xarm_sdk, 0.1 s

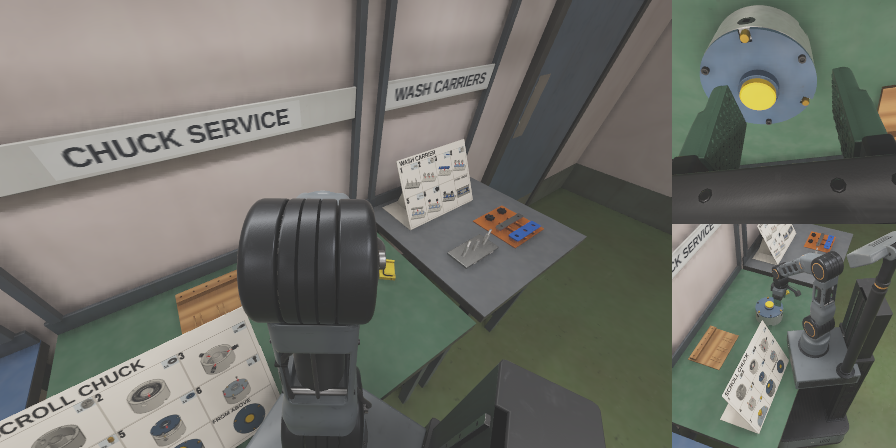R 202 -251 214, 0 1 -100, 46 89 0, 62. Base. Head -59 41. Camera -17 94 765, 39 -65 -65, -86 -51 0
arm.set_servo_cartesian([202.5, -250.7, 214.1, 179.8, -0.3, 152.5])
arm.set_gripper_position(560)
base.move(0.0, 0.0, 0.0)
head.move(-59.3, 40.8)

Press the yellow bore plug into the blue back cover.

finish()
